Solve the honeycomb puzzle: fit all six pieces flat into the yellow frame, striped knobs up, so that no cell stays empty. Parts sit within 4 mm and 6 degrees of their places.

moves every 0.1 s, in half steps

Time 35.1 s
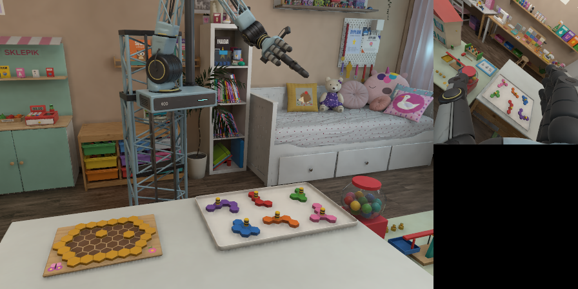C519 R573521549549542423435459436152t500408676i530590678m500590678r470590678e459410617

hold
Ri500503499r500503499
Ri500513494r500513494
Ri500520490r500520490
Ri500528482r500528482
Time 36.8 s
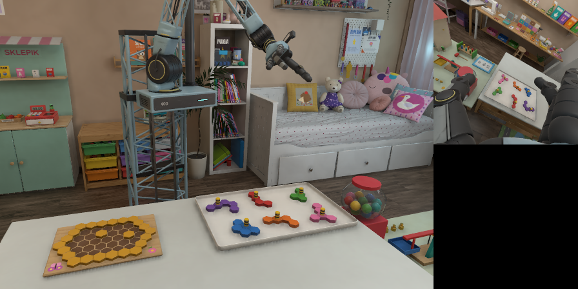C519 R575528544537546419422468446124t500424676i530620661m500571678r470620661e468412613

R506534476509522496500t500506500m500489500
R506536476507522495500t500507500m500489500
R508536477507522495500t500508500m500489500
R508538477506522497500t500508500m500489500
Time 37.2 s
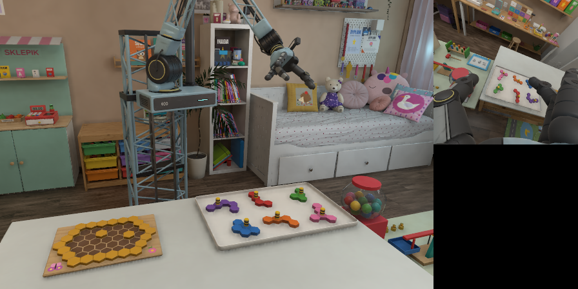C519 R576535539525550417413473458104t500431676i530620661m500558678r470620661e479416609

R506540476508522498500t500509500m500489500
R508542477506522497500t500509500m500488500
R506544476506524497500t500509500m500488500
R508546477506524497500t500509500m500488500
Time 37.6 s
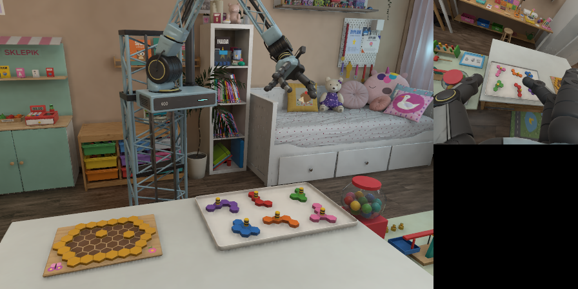C519 R577545534512554416407477472081t500440676i530620661m500545678r470620661e490421604

R506548476505522498500t500509500m500488500
R506548476505522498500t500509500m500488500
R508548477504522497500t500509500m500489500
R508548477504520497500t500510500m500496500
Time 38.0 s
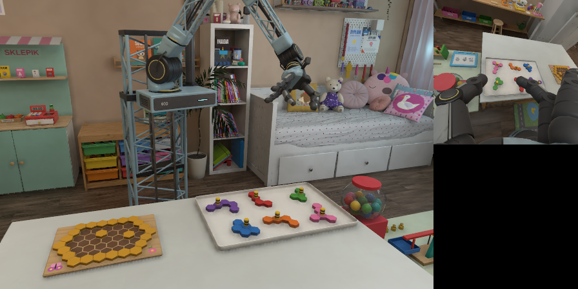C519 R579555530499556417403479487057t500450676i530620661m500531678r470620661e501429599

R505548478504520497500t500512500m500496500
R505548478504520497500t500512500
R505548478504518497500t500512500
R507550479504518497500t500504500
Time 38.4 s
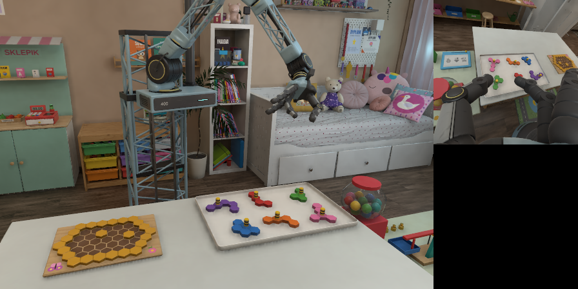C519 R580565525488559420402481501042t500463676i530620661m500529678r470620661e511437593

R506550481501518498500t500506499i500503498m500490498r500503498
R506550481501518498500t500502500i500504496m500500501r500504496
R506550481502518497500t500505500m500501501
R504548480502518497500t500506499i500500499m500496499r500500499
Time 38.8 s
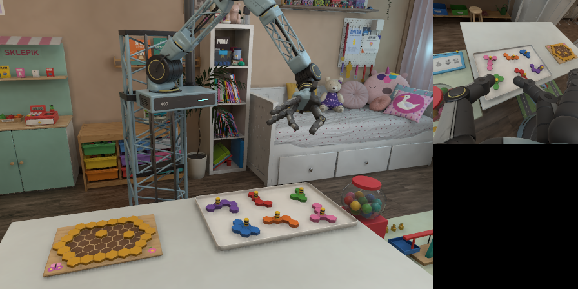C519 R581576521478560423403483514036t500467676i530623658m500527678r470623658e520447588

R505550482503516499500t500503500i500502499m500502500r500502499
R507550483503514499500
R505550482501514498500
R503550481500516496500
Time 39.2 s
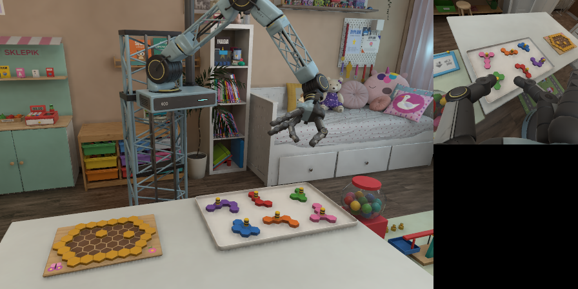C519 R582587517470561427405483525035t500469676i530625657m500528678r470625657e527456584

R503550481500514496500
R503550481502514497500m500501500
R503550481501514498500e527548485
R505550482499514497500
